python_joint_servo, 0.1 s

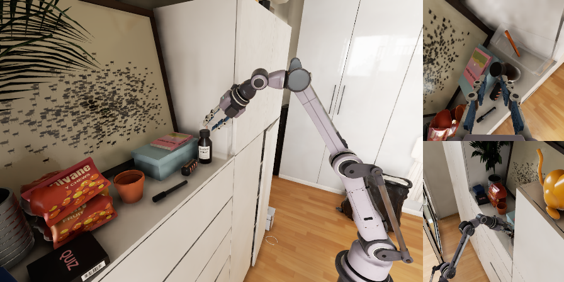R joints 29 29 36 -19 47 82, 478 -332 169, 48 -54 -69, -81 4 -59, 30. Camera 632 328 375, -21 -90 -37, -97 23 0
arm.servo_j([0.509, 0.501, 0.625, -0.332, 0.823, 1.426])
arm.gripper.move(0.030)

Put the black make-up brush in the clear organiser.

arm.servo_j([0.514, 0.477, 0.660, -0.200, 0.845, 1.459])
